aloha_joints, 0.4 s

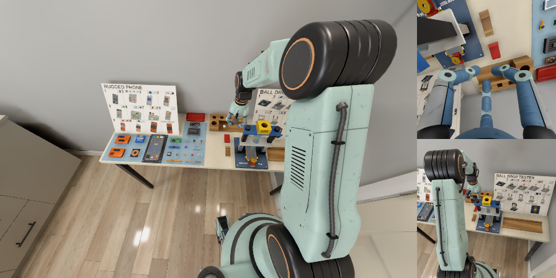R joints 0 30 98 0 46 -32, 503 1 165, -1 0 -100, 84 54 -1, 24, tips 0 -21 146, 17 9 145, -17 10 145. Torso joints 286. Base. Camera 42 202 744, 54 -6 -84, -11 -99 0
[-0.004, 0.515, 1.702, -0.006, 0.811, -0.565, 0.17, 0.000, -0.021, 0.146, 0.017, 0.009, 0.145, -0.017, 0.010, 0.145, 0.286, 0.000, 0.000, 0.000]

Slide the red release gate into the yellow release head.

[-0.054, 0.676, 1.755, -0.018, 0.582, 0.117, 0.22, 0.000, -0.024, 0.147, 0.021, 0.012, 0.146, -0.020, 0.012, 0.147, 0.286, 0.000, 0.000, 0.000]
